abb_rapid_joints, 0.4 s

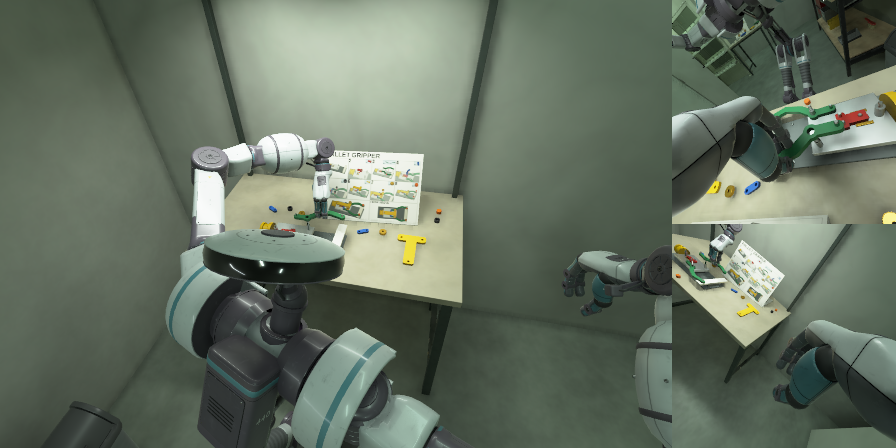R joints 119 93 -58 111 112 -84 -13, 528 -499 385, 0 0 -100, 81 59 0, 28, tips 22 33 153, 34 82 155, 9 82 154. L joints 136 51 -120 78 136 -95 -120, 700 380 121, 1 1 -100, 76 65 1, 14, tips 22 -39 153, 34 -74 155, 9 -74 154. Torso joints 420. Base. Camera -159 -375 1075, 58 46 -67, 58 -81 -6
T_ROB_R: MoveAbsJ [118.8,93.0,-58.1,111.0,111.7,-83.7,-12.7], vmax, fine, tool0;
T_ROB_R: g_MoveTo 28.4;
T_ROB_R: Set_thumb [21.5,33.1,153.4];
T_ROB_R: Set_index [34.0,81.8,154.6];
T_ROB_R: Set_middle [9.1,82.1,154.4];
T_ROB_L: MoveAbsJ [136.0,51.5,-120.3,78.2,136.0,-94.5,-120.2], vmax, fine, tool0;
T_ROB_L: g_MoveTo 13.9;
T_ROB_L: Set_thumb [21.5,-39.5,153.1];
T_ROB_L: Set_index [34.2,-73.7,154.5];
T_ROB_L: Set_middle [9.3,-73.8,154.4];
Set_torso [420.4];
Set_base [0.0,0.0,0.0];

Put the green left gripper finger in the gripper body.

T_ROB_R: MoveAbsJ [118.8,93.1,-58.1,111.0,111.8,-83.7,-12.7], vmax, fine, tool0;
T_ROB_R: g_MoveTo 28.8;
T_ROB_R: Set_thumb [21.7,33.5,153.1];
T_ROB_R: Set_middle [9.0,82.2,154.4];
T_ROB_L: MoveAbsJ [134.9,51.3,-120.2,78.1,135.4,-93.8,-119.8], vmax, fine, tool0;
T_ROB_L: g_MoveTo 0.0;
T_ROB_L: Set_thumb [25.3,-65.5,144.1];
T_ROB_L: Set_index [31.7,-60.3,149.8];
T_ROB_L: Set_middle [8.1,-61.1,148.5];
